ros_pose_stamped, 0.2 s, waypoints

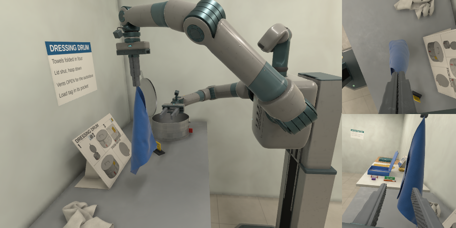R 569 -96 306, 14 99 -3, 99 -14 0, 50. L 657 104 522, 0 1 -100, 98 -18 0, 1. Base. Camera 389 971 667, 14 -94 -31, -99 -13 -4
right_pose: {position: {x: 0.5693, y: -0.0962, z: 0.3062}, orientation: {x: -0.543, y: -0.469, z: -0.525, w: 0.457}}
right_gripper: {position: 0.0504}
left_pose: {position: {x: 0.6571, y: 0.1044, z: 0.5217}, orientation: {x: -0.769, y: -0.639, z: 0.000, w: 0.003}}
left_gripper: {position: 0.0008}
base: {forward: 0.0000, left: 0.0000, turn_left: 0.000}

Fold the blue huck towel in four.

left_pose: {position: {x: 0.6570, y: 0.1043, z: 0.5218}, orientation: {x: -0.769, y: -0.639, z: 0.000, w: 0.003}}
left_gripper: {position: 0.0000}
base: {forward: 0.0000, left: 0.0001, turn_left: 0.001}
